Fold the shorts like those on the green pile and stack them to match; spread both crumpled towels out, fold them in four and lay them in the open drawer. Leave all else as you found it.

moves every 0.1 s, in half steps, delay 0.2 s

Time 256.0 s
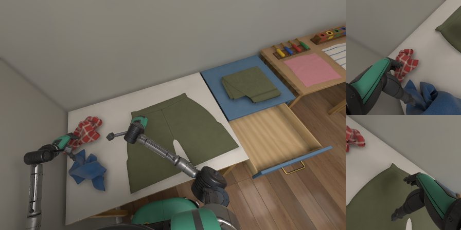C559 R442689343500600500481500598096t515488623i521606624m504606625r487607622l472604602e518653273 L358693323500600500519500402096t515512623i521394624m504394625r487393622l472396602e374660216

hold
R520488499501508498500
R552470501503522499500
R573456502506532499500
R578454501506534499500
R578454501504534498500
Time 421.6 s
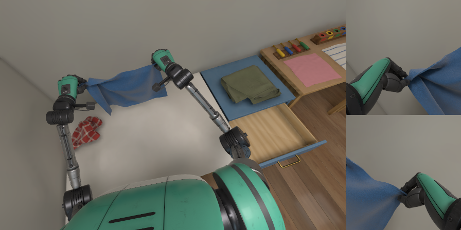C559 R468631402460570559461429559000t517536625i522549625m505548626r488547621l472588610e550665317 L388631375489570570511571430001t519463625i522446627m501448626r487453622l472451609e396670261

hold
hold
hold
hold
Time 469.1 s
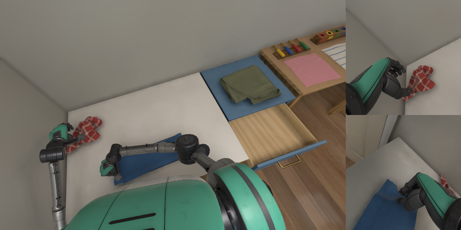C559 R403723298508600503407509463006t514528624i521549625m502549626r487548622l472549609e503660308 L363673333482594529548534419047t515484625i521423625m504422625r487422622l472420609e388677225

R522450507497500508500
R528444511496500509500
R532442514493500510500
R530446513493500510500i496476487
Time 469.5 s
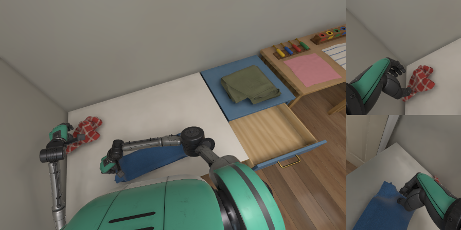C559 R406714300503600502407504463006t514529624i521549625m502550627r487548622l472549609e509657315 L363673333483594529548534419047t515484625i521423625m504422625r487422622l472420609e388677225

R519466508
hold
R500498500
hold
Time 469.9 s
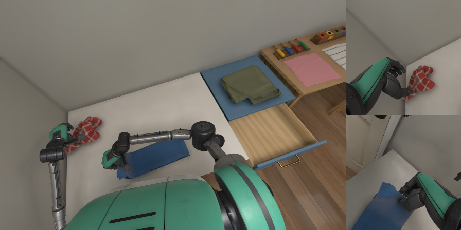C559 R412703302497600499407496463006t514529624i522550626m502550627r487548622l472549609e518656319 L363673333482594529548534419047t515484625i521423625m504422625r487422622l472420609e388677225

hold
hold
hold
hold
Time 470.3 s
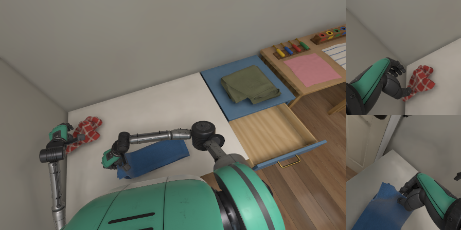C559 R412703302497600498407497463006t514529624i522550626m502550627r487548622l472549609e518656320 L363673333483594529548534419047t515484625i521423625m504422625r487422622l472420609e388677225

hold
hold
hold
hold
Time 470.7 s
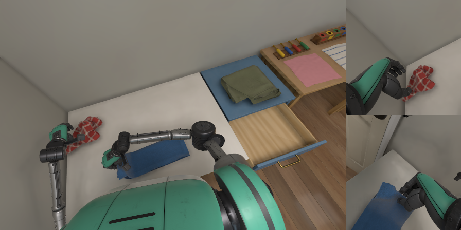C559 R412703302497600498407497463006t514529624i522550626m502550627r487548622l472549609e518656320 L363673333483594529548534419047t515484625i521423625m504422625r487422622l472420609e388677225

hold
R522476510498500506500
R545452520495500511500
R557440526494500513500
R557442526494500513500e573488519
R557454526495502511500e572488514
